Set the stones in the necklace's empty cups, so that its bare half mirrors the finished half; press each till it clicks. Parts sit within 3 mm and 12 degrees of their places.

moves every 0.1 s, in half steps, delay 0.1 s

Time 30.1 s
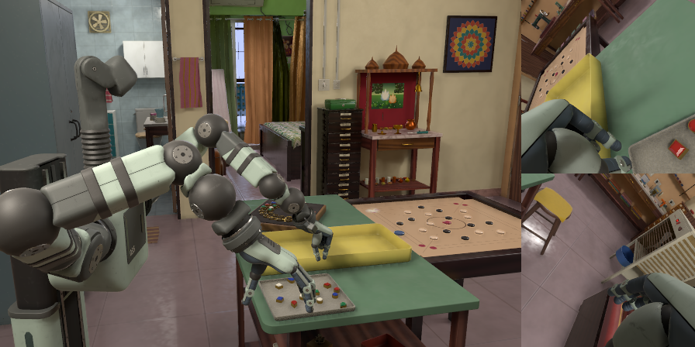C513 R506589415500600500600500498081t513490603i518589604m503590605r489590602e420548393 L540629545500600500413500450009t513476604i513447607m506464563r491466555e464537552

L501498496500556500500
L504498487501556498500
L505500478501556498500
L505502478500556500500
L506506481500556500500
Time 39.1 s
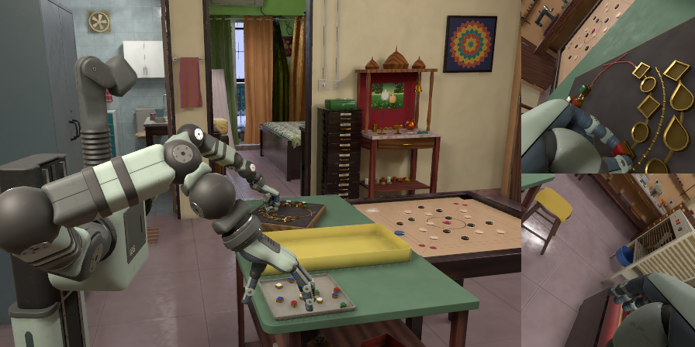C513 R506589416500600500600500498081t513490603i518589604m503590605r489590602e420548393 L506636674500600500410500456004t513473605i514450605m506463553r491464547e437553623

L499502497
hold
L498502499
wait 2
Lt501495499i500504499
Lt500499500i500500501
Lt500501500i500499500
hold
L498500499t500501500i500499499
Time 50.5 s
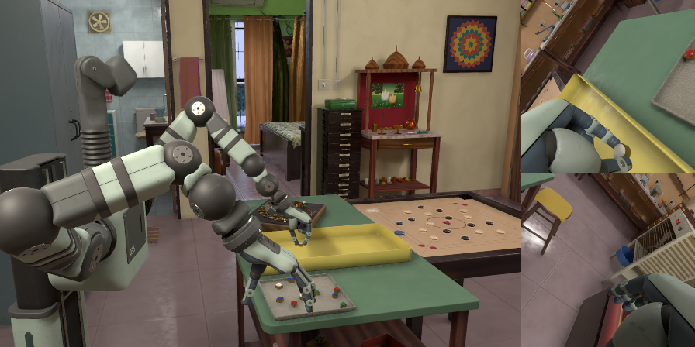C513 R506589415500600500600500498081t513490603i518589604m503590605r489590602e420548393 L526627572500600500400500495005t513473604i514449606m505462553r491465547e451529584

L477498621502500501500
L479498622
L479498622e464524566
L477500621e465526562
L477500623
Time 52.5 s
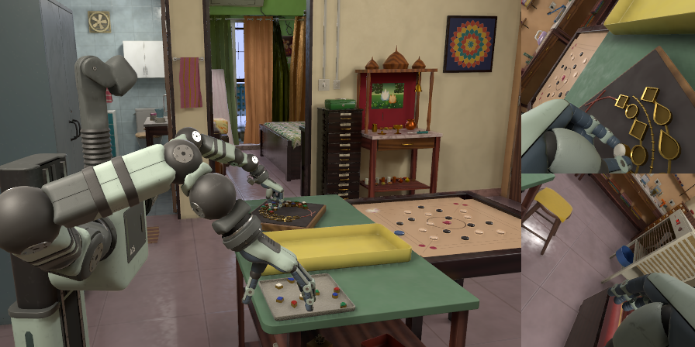C513 R506589416500600500600500498081t513490603i518589604m503590605r489590602e421548393 L509631669500600500400500495005t513473605i514449606m505462553r491464547e435557625

hold
hold
hold
L497496495
hold
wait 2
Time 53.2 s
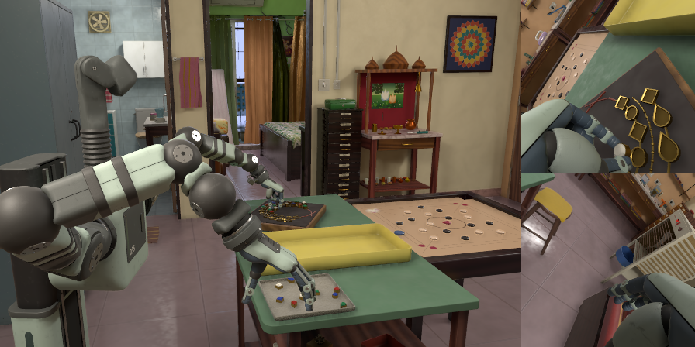C513 R506589416500600500600500498081t513490603i518589604m503590605r489590602e420548393 L510631669500600500400500495005t513473605i514449606m505462553r491464547e435556625

L498504499
L499510497498500499500
L499514497
L499516497
L496514499
L496510499
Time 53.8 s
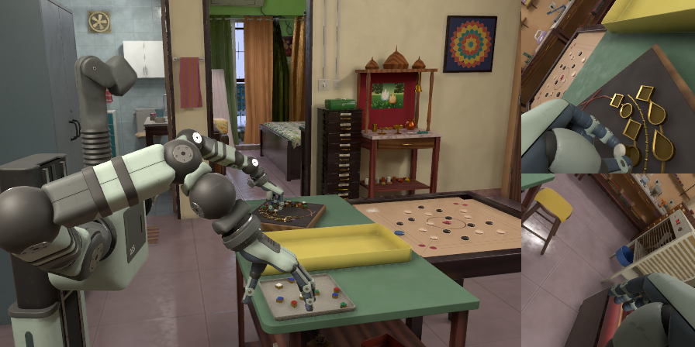C513 R506589416500600500600500498081t513490603i518589604m503590605r489590602e421548393 L510634669500600499400500495005t513473605i514449606m505462553r491464547e435559626

L498506499
L499504497
L499502497t502491497
L498502499
L498502499
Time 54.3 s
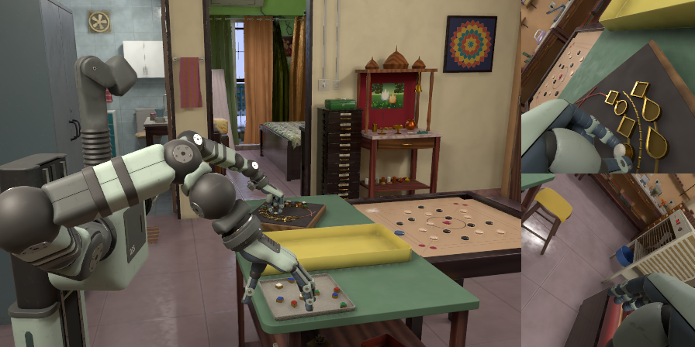C513 R506589416500600500600500498081t513490603i518589604m503590605r489590602e420548393 L510636669500600499400500495005t513473604i514449606m505462553r491464547e436560626

hold
hold
Lt500495499i500505499
Lt500500501i500501500
Lt500501500i500499500
hold
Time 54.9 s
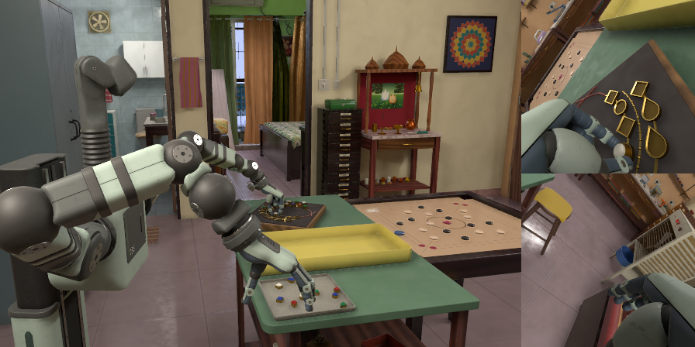C513 R506589416500600500600500498081t513490603i518589604m503590605r489590602e421548393 L510636669500600499400500495006t514474605i513448606m505463553r491464547e436560626

Lt500501499i500499499
Li500499500
Lt500505500i500495500
Lt500506500i500494500m500501504r500501504
Lt499504500i499496499m500500505
Lt499501500i499499500m500500505r500500505
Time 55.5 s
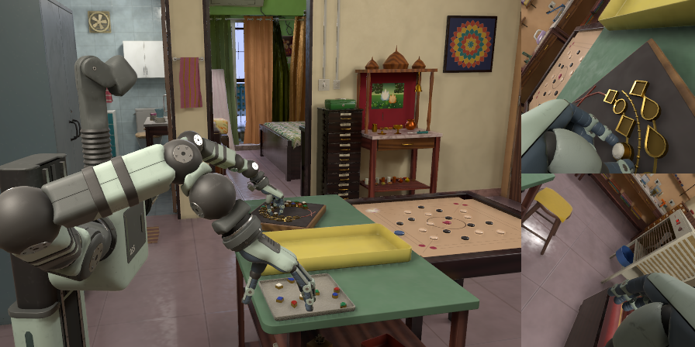C513 R506589416500600500600500498081t513490603i518589604m503590605r489590602e421548393 L510637669500600499400500495014t514479604i513443606m505463555r491465549e436560626

L499492497t499499500m500500505r500501505
L498486499m500500502
L498482499m500500502r500501503
L501480498498500499500m500500502
L509484499494500500500
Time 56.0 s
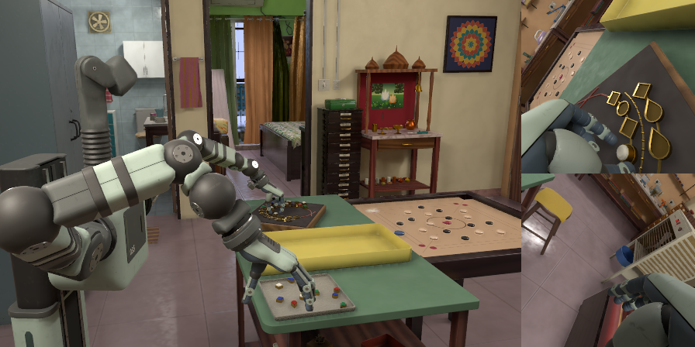C513 R506589416500600500600500498081t513490603i518589604m503590605r489590602e420548393 L510634669500600499400500495014t513479604i513443606m505463560r492466555e435559626

L519488500490500499500
L519496500490500499500m500500501
L515500501
L507504498
L501506498500500500500
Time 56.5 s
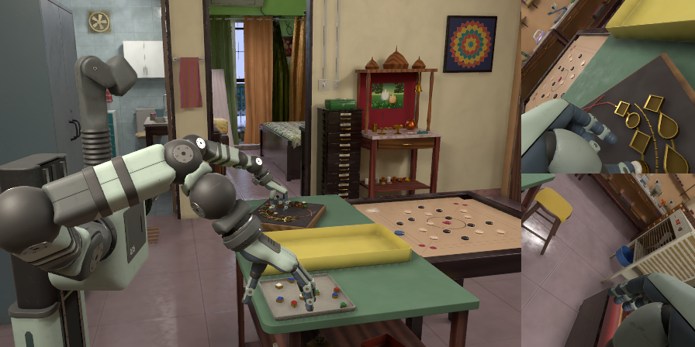C513 R506589416500600500600500498081t513490603i518589604m503590605r489590602e420548393 L514633669501600493400500495013t513479604i513443606m505463562r491466555e439564626

L499508497
L498512499
L498518499t500499500
L496524499
L496526501
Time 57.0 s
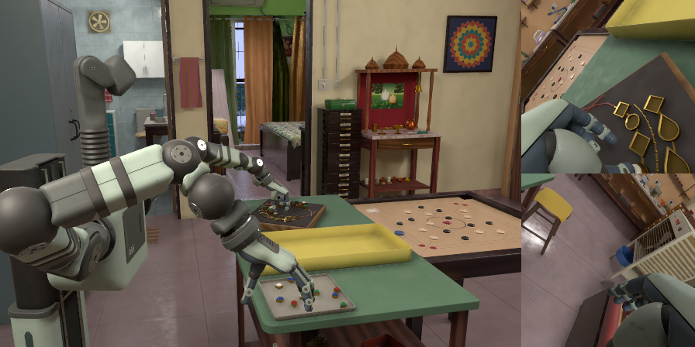C513 R506589415500600500600500498081t513490603i518589604m503590605r489590602e421548393 L515634668501600493400500495015t512480604i513443606m505463562r491466555e440565626

hold
Lt502498501
Lt502497501
hold
L495512496
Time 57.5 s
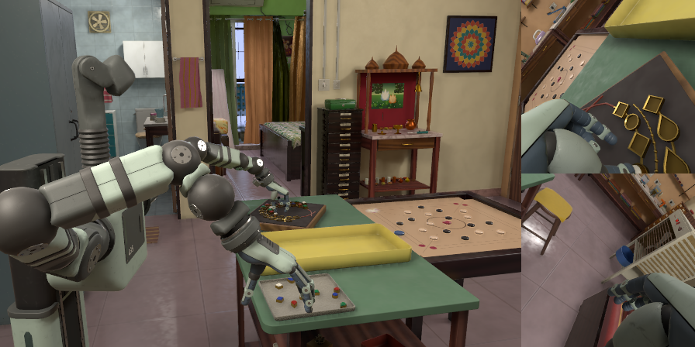C513 R506589415500600500600500498081t513490603i518589604m503590605r489590602e421548393 L515634668500600493400500495014t512480605i513443606m505463562r491466555e440565626

L495486490
L499470472501504498500t503498500
L498462447501506498500t501500500
L493468418501506498500t500501500
L492478394501508498500t499502500e474434477
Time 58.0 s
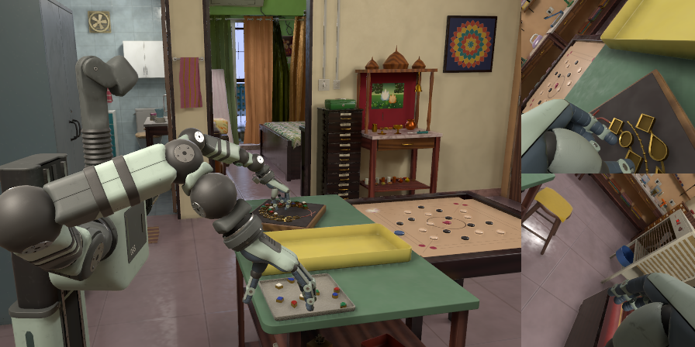C513 R506589416500600500600500498081t513490603i518589604m503590605r489590602e420548393 L514628658500600493400500499012t514477605i513443606m505463562r491466555e436553623

L494488382502510501500e480440472
L495494379502510501500
L495498379500508500500
L494500376500510500500
L494498376500510500500
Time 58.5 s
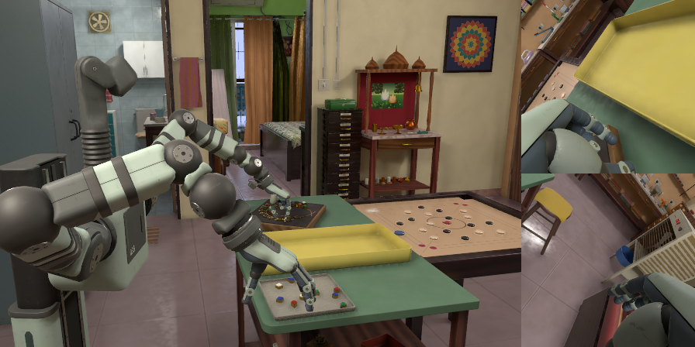C513 R506589416500600500600500498081t513490603i518589604m503590605r489590602e421548393 L513627626500600495400500507013t513479605i513443606m505463562r491466555e432539615

L495498379500510500500
L495498379500510500500
L493500378500510500500
L493498378500510500500e521478463
L495498379500510500500e526480458
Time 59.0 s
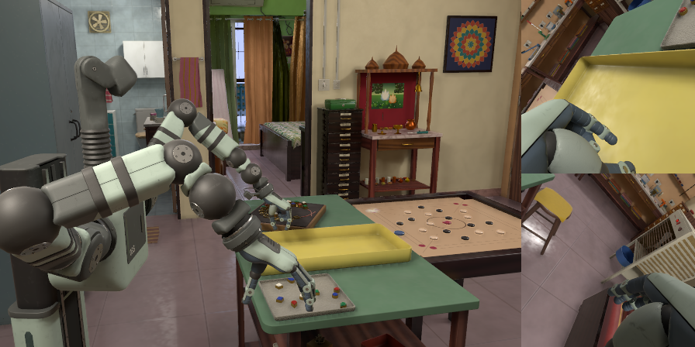C513 R506589415500600500600500498081t513490603i518589604m503590605r489590602e420548393 L512627593499600496401500516013t513479605i513443606m505463562r492466555e436531605

L495498379500508500500e531480449
L493500378502508501500e534482442
L493498378503510499500e534484435
L495498379501510498500e534484427
L495498380500510500500
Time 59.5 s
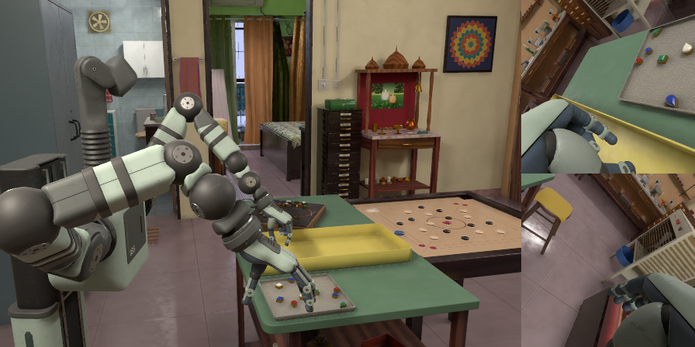C513 R506589415500600500600500498081t513490603i518589604m503590605r489590602e420548393 L511626564500600498403500524013t513479605i513443606m505463562r491466555e442526592

L493498380500510500500
L493502380500510500500
L495506380500510500500
L495512391500510500500
L494520408500510500500
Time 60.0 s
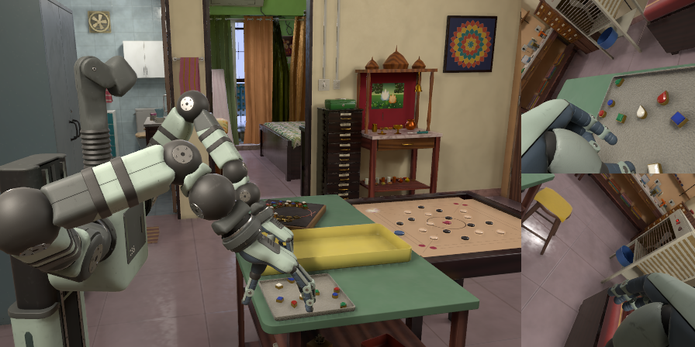C513 R506589415500600500600500498081t513490603i518589604m503590605r489590602e420548393 L510628532499600499405500533013t513479605i513443606m505463562r491466555e450524569

L495528431501508498500
L497532457501506498500
L497528478500506500500
L498518493
L499508502
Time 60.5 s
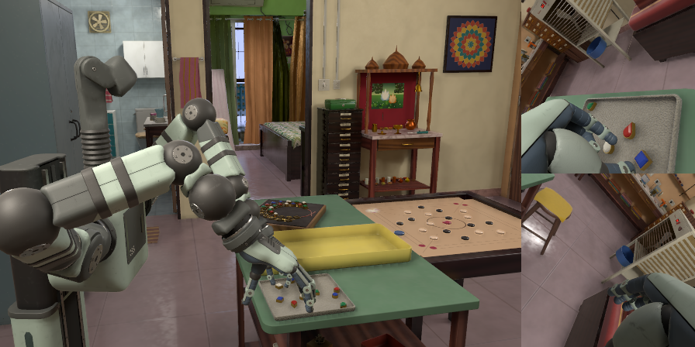C513 R506589415500600500600500498081t513490603i518589604m503590605r489590602e420548393 L509635518499600500408499539013t513479605i513443606m505463562r491466555e456529556

hold
L497500501
hold
hold
hold
hold
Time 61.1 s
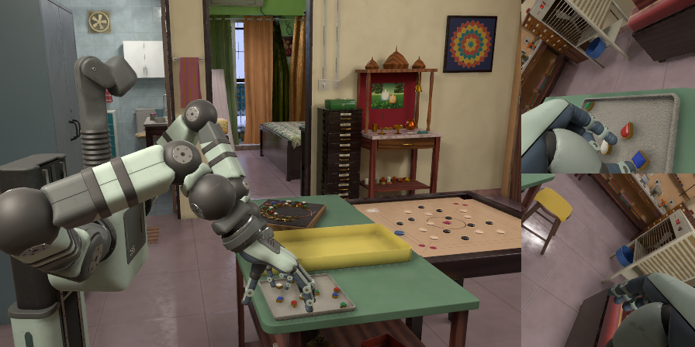C513 R506589415500600500600500498081t513490603i518589604m503590605r489590602e420548393 L509636517500600500408500539013t513479605i513443606m505463562r491466555e457529555

L498500506
hold
L498500506
hold
hold
L498506499
